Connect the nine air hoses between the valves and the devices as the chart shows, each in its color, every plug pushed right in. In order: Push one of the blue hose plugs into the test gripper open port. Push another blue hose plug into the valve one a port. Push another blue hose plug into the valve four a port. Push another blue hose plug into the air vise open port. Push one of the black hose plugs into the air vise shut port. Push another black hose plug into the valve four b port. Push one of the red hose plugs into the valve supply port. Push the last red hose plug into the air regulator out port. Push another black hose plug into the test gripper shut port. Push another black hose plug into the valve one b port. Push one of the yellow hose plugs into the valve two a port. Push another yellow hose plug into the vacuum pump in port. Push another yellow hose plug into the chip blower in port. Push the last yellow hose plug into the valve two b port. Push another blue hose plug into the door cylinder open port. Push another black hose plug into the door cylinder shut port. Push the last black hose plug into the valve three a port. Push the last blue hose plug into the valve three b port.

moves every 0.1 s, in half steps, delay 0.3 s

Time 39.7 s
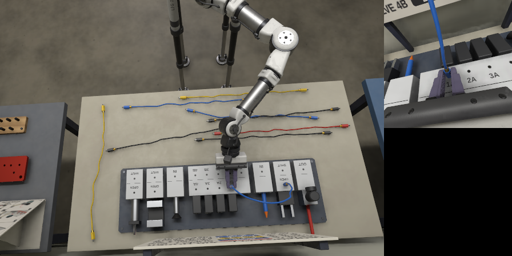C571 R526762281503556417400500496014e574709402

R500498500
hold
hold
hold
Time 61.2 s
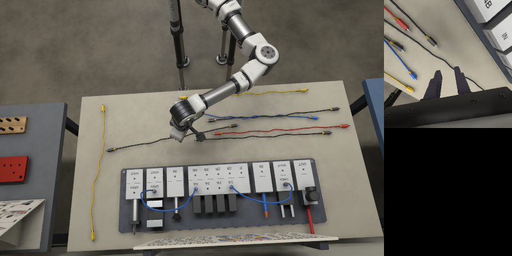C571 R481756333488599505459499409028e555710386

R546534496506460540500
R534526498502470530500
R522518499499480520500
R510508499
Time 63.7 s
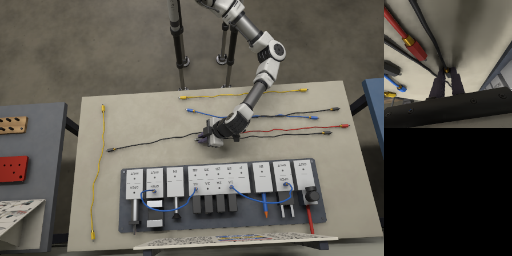C571 R496777333443582500501500400014e572742412

R500470496498506494500
R498442496499512488500
R492422496499518482500e492436454
R479418487497528472500e472416428
R463426478494538462500
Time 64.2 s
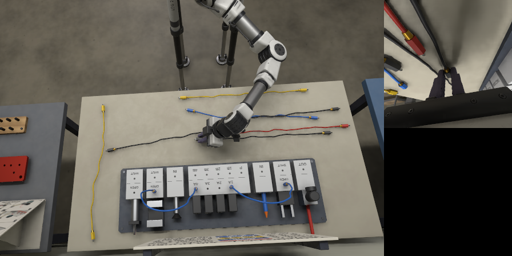C571 R496773333445584501498500400014e572740410

R449444473490544455500
R441462471486546453500
R440472469482546455500
R437476471476546459500
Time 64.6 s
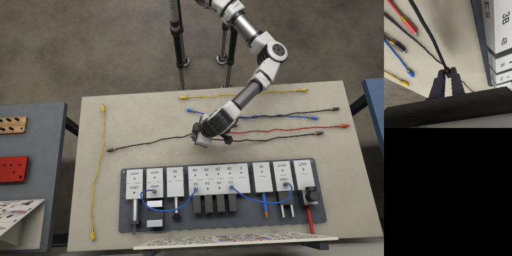C571 R491756329468594508475500403014e567722396

R437478473472546460500
R437480475470546462500
R437480477468546464500
R437480477464546468500
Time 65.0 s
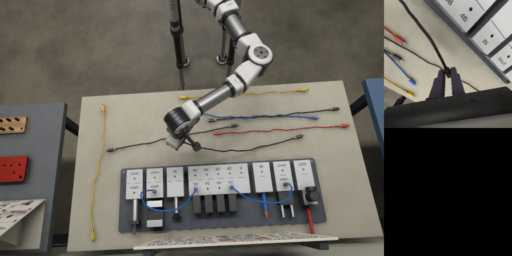C571 R477751323501600499443500418014e548705381

R439482477461546472500
R441486477461546476500
R448494469459546480500
R456504460457544482500
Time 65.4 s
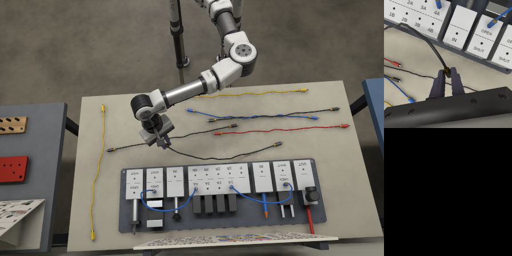C571 R464746318521593470418500442014e534694376

R469520446461540488500
R479532437464536492500
R494540432470530494500
R501542434476524497500
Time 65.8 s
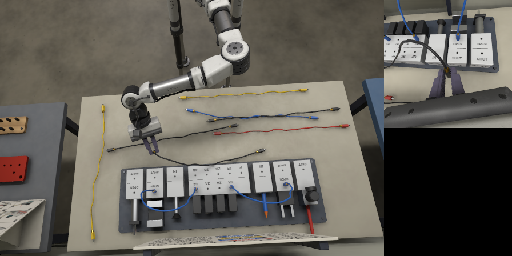C571 R453746310519575437404500472014e528690375

R505534448484516499500
R504524466490510501500
R503512482494506502500
hold
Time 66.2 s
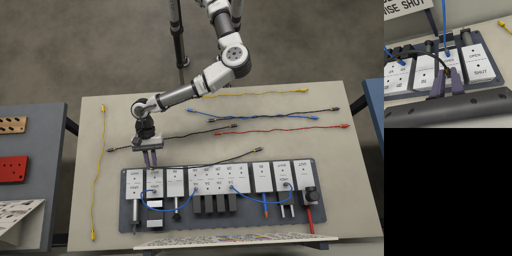C571 R451754296507560421400501492014e529695375

hold
R502502500
hold
hold
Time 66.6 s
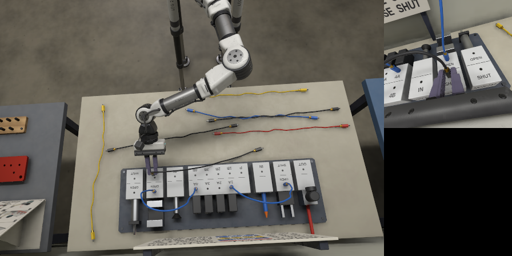C571 R452756293503557418400500496014e530698375

hold
R500504494
R501510488
R501514488
R500514492
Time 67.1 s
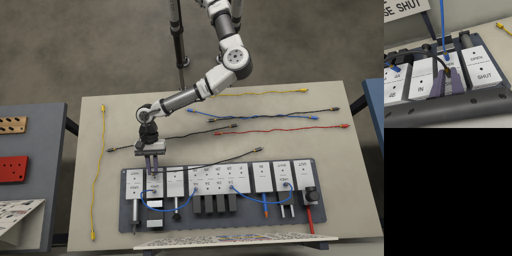C571 R452757293503558418400500496014e530698375

R500514496
R500516500
R500520500
R500524500
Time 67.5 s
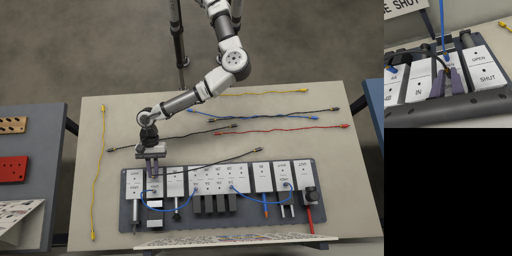C571 R452759291503558418400500496014e529700374

R500528500
R500532500
hold
hold
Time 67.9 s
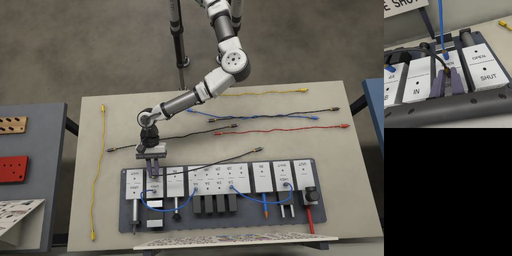C571 R452761291503556417400500496014e529702374

R500524500506500500514
R500514500506500500510
R500506500
R500494496
hold
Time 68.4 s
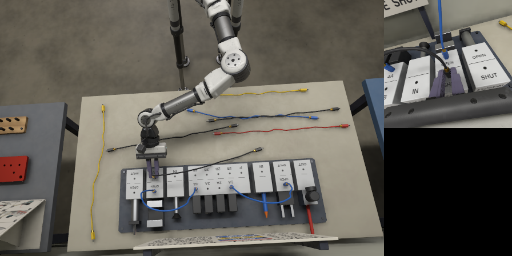C571 R452762291503555417400500496014e529703374

hold
hold
hold
hold
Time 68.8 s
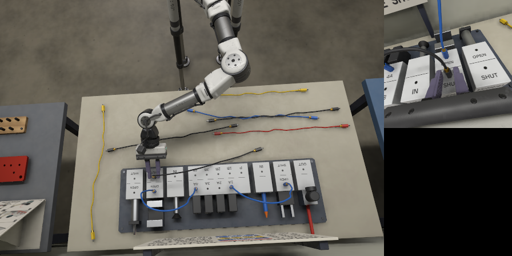C571 R452762291503557418400500496024e529702374

R499490514
R498480530
R497464552
R502454568502500498500e524462509
R516454575510506499500e543450518
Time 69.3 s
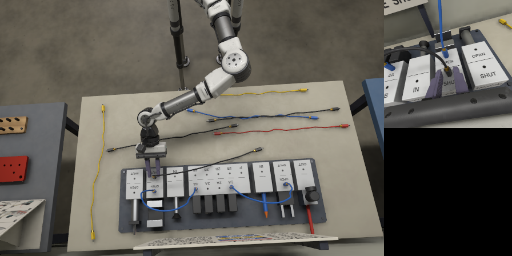C571 R452761293503557418400500496024e530702374

R536462576518514501500e570450532
R566474570528522499500
R589488565538530496500
R601496559544534494500
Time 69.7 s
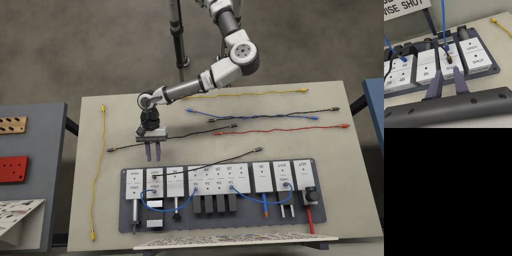C571 R454752307500561421400500500024e536694377

R605498556546536492500
R607500552547538488500
R612500548547538484500e557486559
R616504540547540480500e538498540
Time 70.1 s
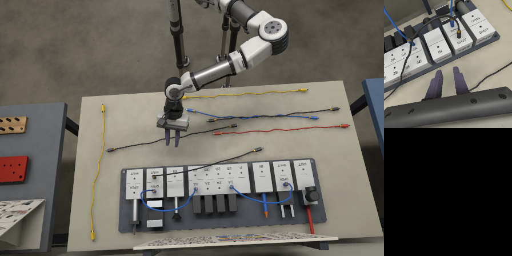C571 R473749321488580442402501521024e558685390

R618508534547542476504e523504523
R621512524547542472500
R623516516546542468500
R626520505542542464500
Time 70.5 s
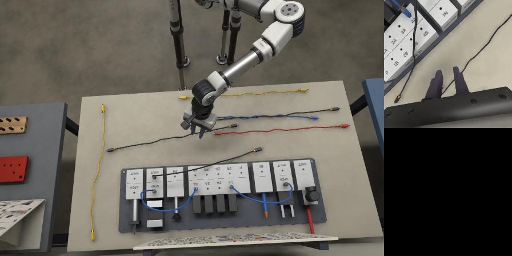C571 R497750330488596476413501549024e571681403

R624522496538542460500
R625526488536542456500
R621526484532542456500
R609524486526538459500
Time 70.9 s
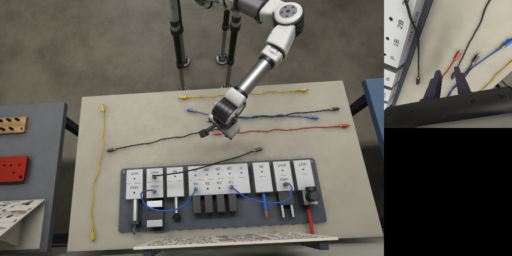C571 R523753333509599508432500574028e571681402

R593520487520532463500
R567514489512524471500
R540508492507516480500
R520504497
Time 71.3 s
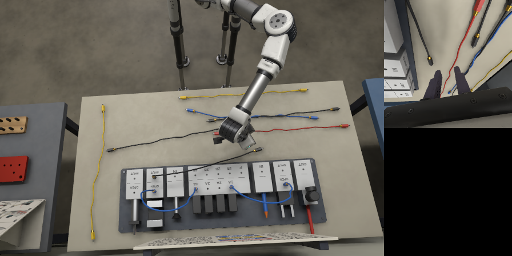C571 R547759330542588521456499590028e564681395

hold
hold
hold
R503516490500504500500
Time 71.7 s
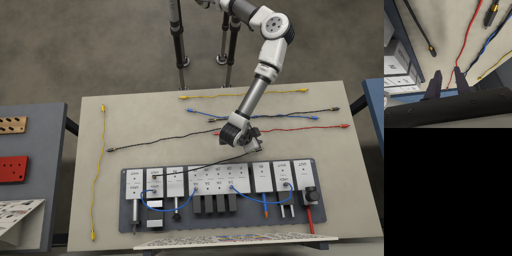C571 R555760329554582520465500594028e561682393

R507532482500506500500
R509546474500508500500
R510554468500508500500
R507550472500506500500
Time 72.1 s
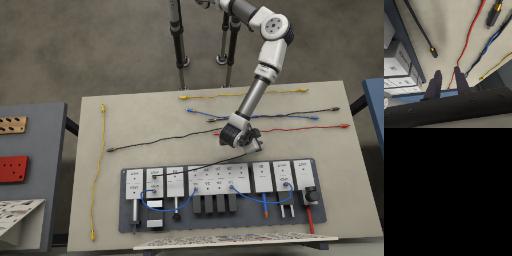C571 R555762327554582519467500594028e561683393

R505542482500506500500
R504534492
R500528498
R500516500
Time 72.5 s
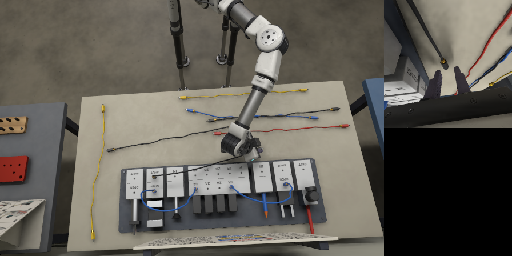C571 R557773322555582517471499596028e559690389

hold
hold
R500504500500500500472
hold
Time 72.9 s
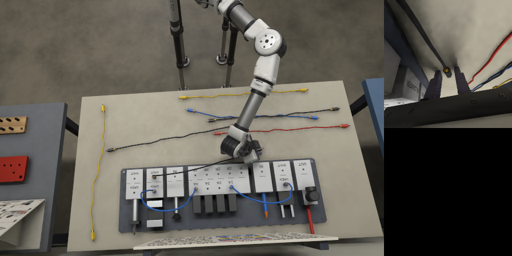C571 R557777321555582516472499596028e558694388

hold
hold
hold
hold
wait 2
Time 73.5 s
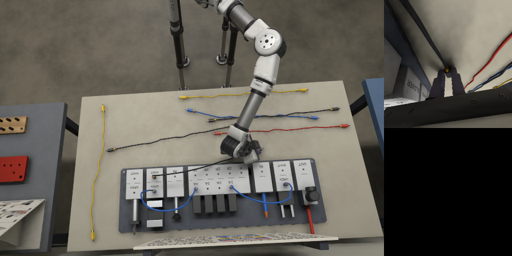C571 R557777321555582516472500596014e558694388

R500488504500498502500
R500468506498494506500
R498434508495488512500
R489414509493482520500
R462414502486472531500
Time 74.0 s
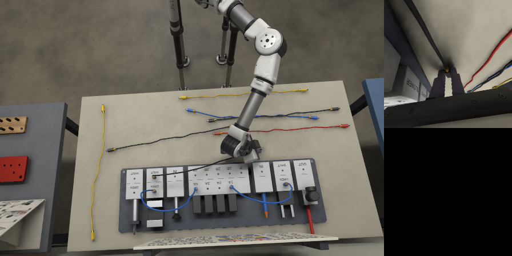C571 R557776321554582516471500596014e558693388

R432426494480462541500
R412446489476456545500
R405462485470454544500
R399472483466456542500
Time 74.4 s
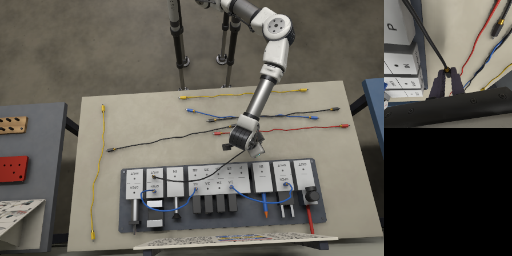C571 R552759322535592517456501590014e563685394

R399476485462456540500
R397478487458454538500
R399480487456454534500
R397480487452456530500
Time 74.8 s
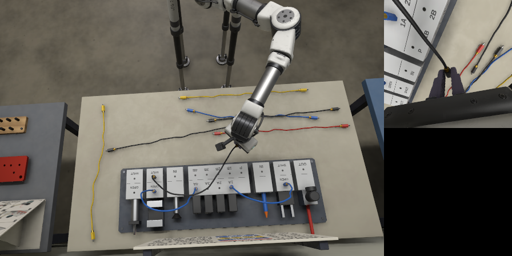C571 R531750319502600500429501570014e569683399

R399482487451456525500e511486519
R403490483449456519500e496492498
R411500473449458515500
R430516456453462512500
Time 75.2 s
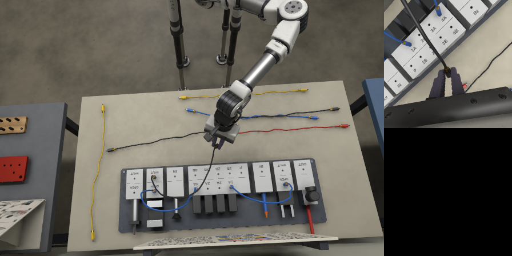C571 R510746317485593465409501542014e575682406

R453530441457468510500
R476540431464472506500
R494544430472478501500
R501538444480484499500
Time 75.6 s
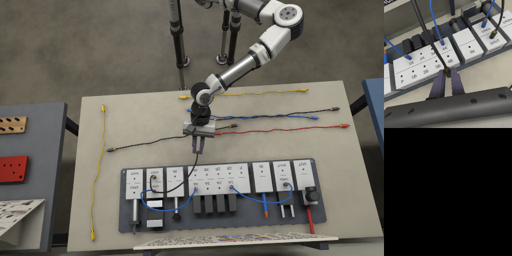C571 R493747309492573432401501512014e571683402

R502526464486490499500e479536479
R501514482e489516489
Re494500496
hold
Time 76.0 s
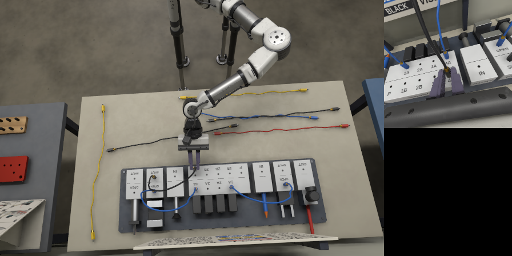C571 R492755296502559419400500497014e564697392

hold
hold
hold
hold
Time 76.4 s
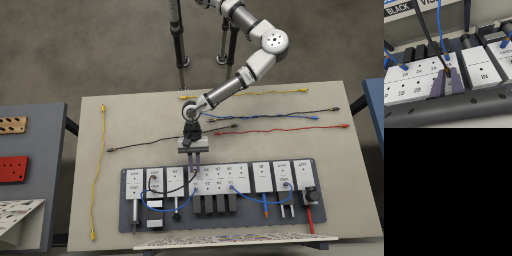C571 R492756295503558418400500496013e563698391

hold
hold
R500506494
R501512488
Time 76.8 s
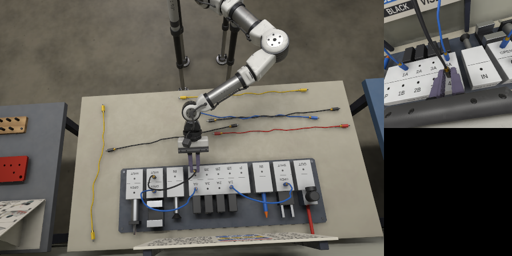C571 R492756295503558418400500496013e563698391

R501516488
R500516492
R500516498
R500516500
R500520500
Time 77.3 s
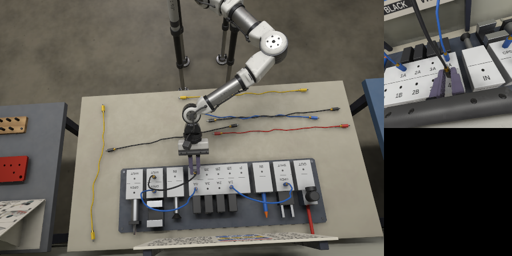C571 R492758293503558419400500496013e562700390

R500522500
R500526500
R500530500
R500526500
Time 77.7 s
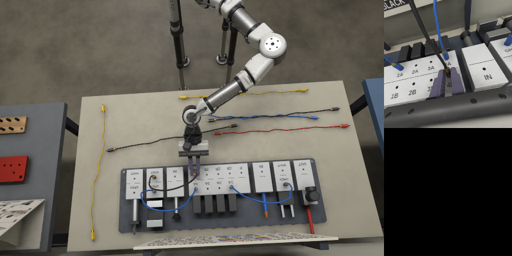C571 R492761293503557418400500496013e562703390

hold
hold
R500514500506500500514
R500504500506500500511
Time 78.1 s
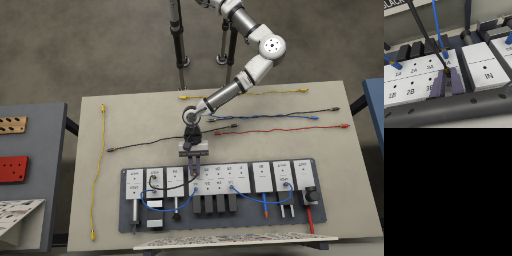C571 R492762293503556417400500496013e562705390

R500502500
hold
hold
hold
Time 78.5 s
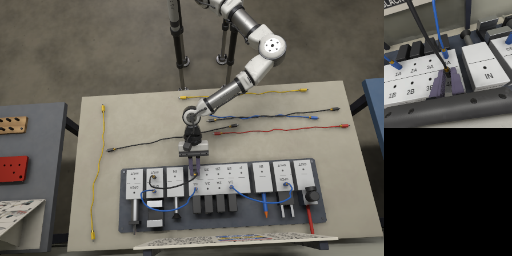C571 R492762293503557418400500496013e562704390

hold
hold
hold
hold
hold
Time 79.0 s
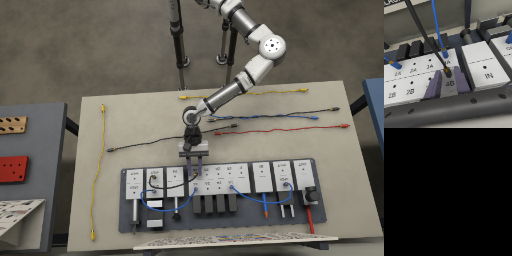C571 R492762293503558418400500496027e562704390

R499490512
R499478528e513480511
R497464550e519466517
R498454568502496500500
R502454580512488501500
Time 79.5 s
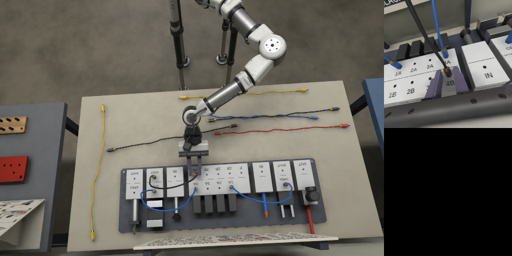C571 R492762294503558418400500496024e562703390

R508460583522478501500
R514474573534464506500
R521488563544456510500e481470489
R521496557547452514500
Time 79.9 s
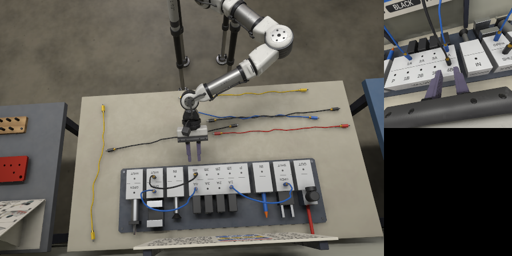C571 R492753307506560420400500492024e566696394

R521500553545452518500
R522504547545450522500
R524506543543450526504
R522510537538452530500
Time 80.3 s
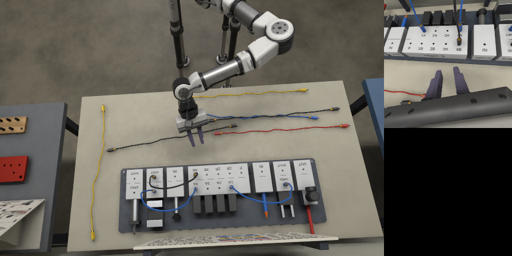C571 R496749322521581445407499464024e564690393

R524514531536452534500
R527522527532452536500
R527526523530452538500
R527530517526452541500
